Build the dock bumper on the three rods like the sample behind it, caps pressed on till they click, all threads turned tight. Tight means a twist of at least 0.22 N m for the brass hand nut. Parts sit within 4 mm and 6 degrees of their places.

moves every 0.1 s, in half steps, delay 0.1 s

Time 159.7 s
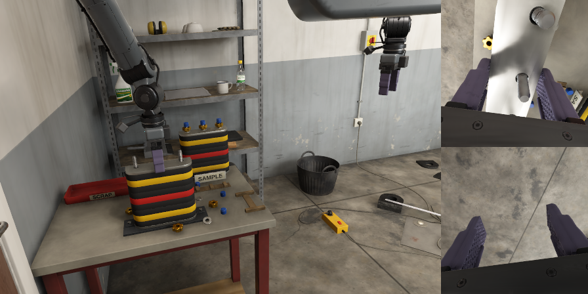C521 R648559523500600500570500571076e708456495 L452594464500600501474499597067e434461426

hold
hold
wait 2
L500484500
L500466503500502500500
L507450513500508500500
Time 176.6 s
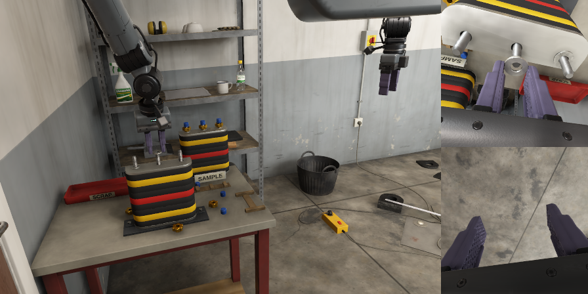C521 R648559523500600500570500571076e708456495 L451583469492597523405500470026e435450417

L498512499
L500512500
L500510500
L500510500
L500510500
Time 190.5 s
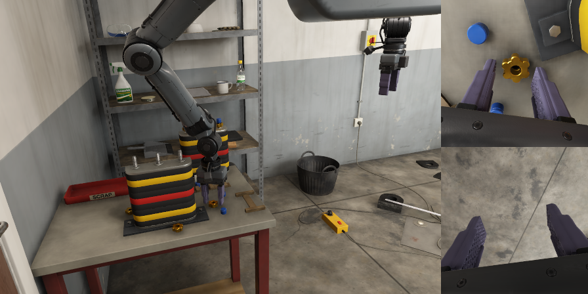C521 R648559523500600500570500571076e708456495 L490641486500600500404500527045e455511457

L500506500501498498460e503502500
L500502500501498498460
L500500500500500500500
hold
hold
hold
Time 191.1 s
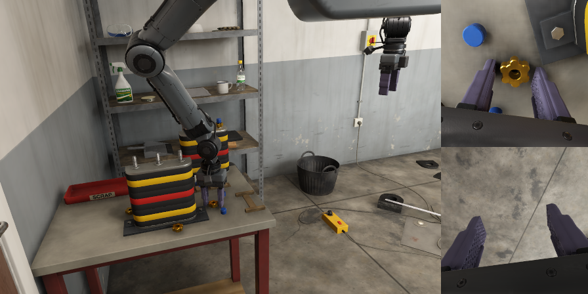C521 R648559523500600500570500571076e708456495 L490643486500600500404500527045e456511457

hold
L500500500500500500463
hold
L500498500
L500490500
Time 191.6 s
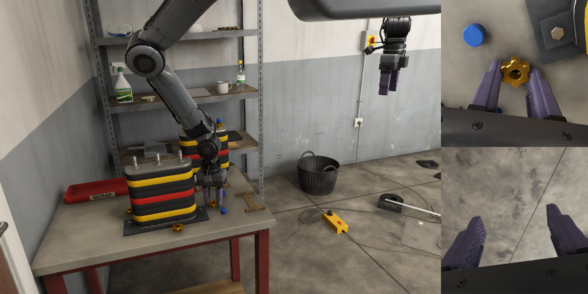C521 R648559523500600500570500571076e708456495 L490642486500600500404500527032e456511457

L500480500
L497458500
L494436498
L488412496
L485394493
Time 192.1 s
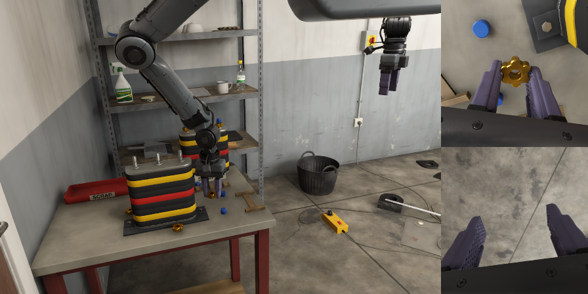C521 R649559523500600500570500571076e708456495 L489628485500600500404500527032e448502454

L481384492
L479380491
L479380491500496500500
L479380491500490500500
L476382489498482499500
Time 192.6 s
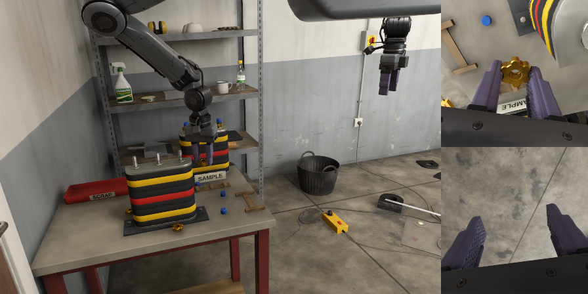C521 R648559523500600500570500571076e708456495 L483595483500600501403500523032e437480443

L471390488498472499500
L458410482499458502500
L441434475499450502500
L422466467498446499500
L405490462500444497500
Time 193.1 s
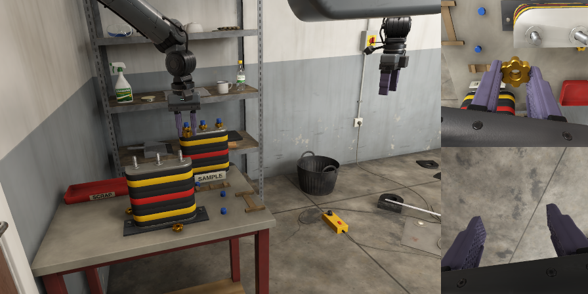C521 R648559523500600500570500571076e708456495 L469573477500600500401500483032e434460429

L393508458500446500500e506450444
L390516455500448500500
L398520459500450500500
L408520462500456500500
L429520470502466501500
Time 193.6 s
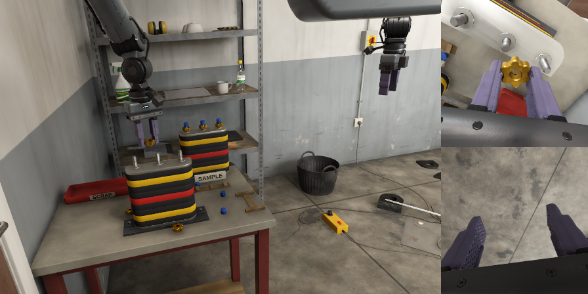C521 R648559523500600500570500571076e708456495 L441578466501600500421501439032e435450419

L450518479502476501500
L473514489499486502500
L490508497
L500504500500500500500
hold
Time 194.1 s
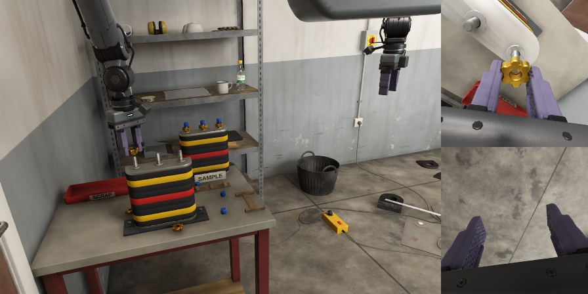C521 R649559523500600500570500571076e708456495 L434581463500600500429500430032e435451419

L500500500
hold
L500500500
L500502500
L500504500
L500508500
L500510500
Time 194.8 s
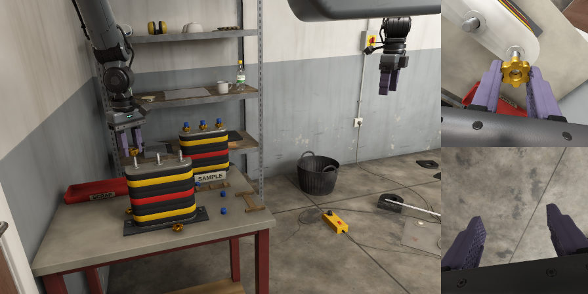C521 R648559523500600500570500571076e708456495 L434582463500600500429500430032e435451420

L500510500
L500510500
L500510500
L500510500
L500510500
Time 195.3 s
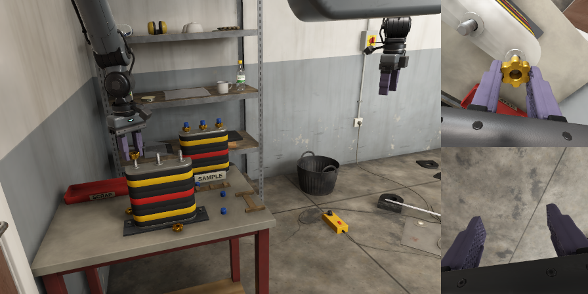C521 R648559523500600500570500571076e708456495 L434585463500600500429500430032e434453421

L500510500
L500510500
L500510500
L500510500
L500510500
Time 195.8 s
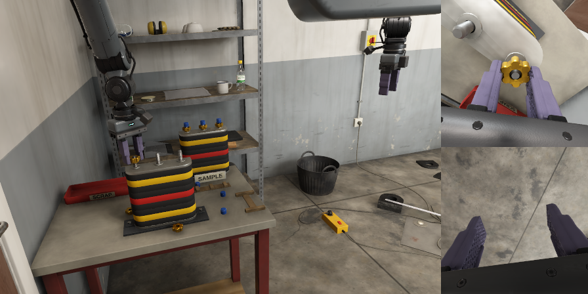C521 R648559523500600500570500571076e708456495 L434588463500600500429500430032e434455423

L500508500
L500504500
hold
hold
L502502501500546500500
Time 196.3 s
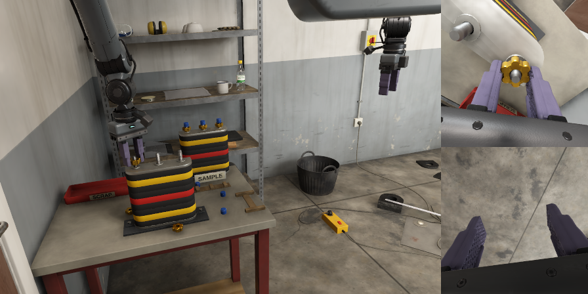C521 R648559523500600500570500571076e708456495 L434589463500600500429500430032e434456423

L505502504500594500500
L506502502500610500500
L506502502500610500500
L507502501500612500500
L506502499500612500500
